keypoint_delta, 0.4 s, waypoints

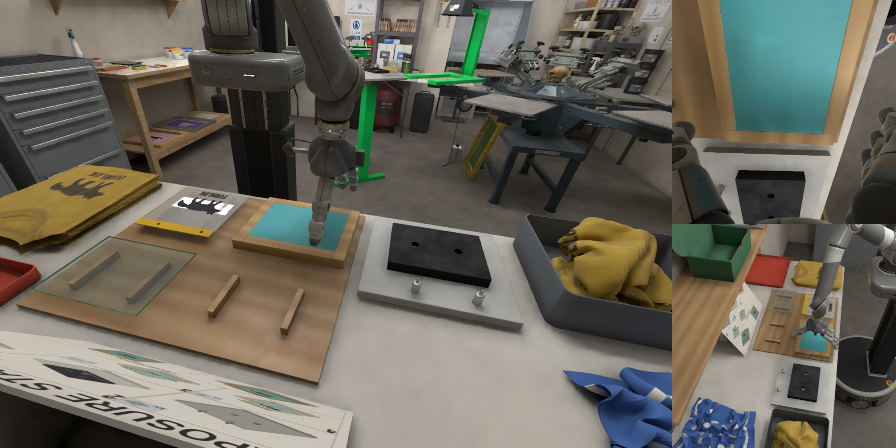R 3 357 577, 0 100 1, 23 -1 97, 152, tips 0 -119 156, 30 118 160, 0 119 160, -30 118 160. Base. Camera 435, 2 56 83, 100 -4 0

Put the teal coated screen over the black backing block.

R522538493500500500500500500t500500500i500501499m500500500r500501499 B500500500
